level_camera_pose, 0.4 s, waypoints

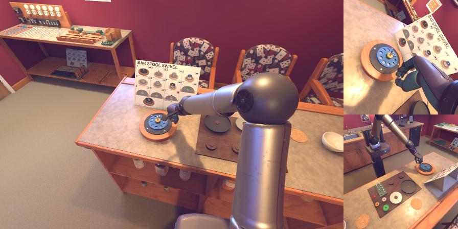R 13 640 556, 7 100 5, -51 -1 86, 7, tips 16 34 124, 24 54 124, 6 58 126, -10 43 56, -22 42 51. Base. Camera 774, 0 73 68, 100 0 0
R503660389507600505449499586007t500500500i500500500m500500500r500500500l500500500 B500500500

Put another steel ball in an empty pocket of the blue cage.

R480659393507600507428500569000t500509498i500498499m499492497r501500500l501499501
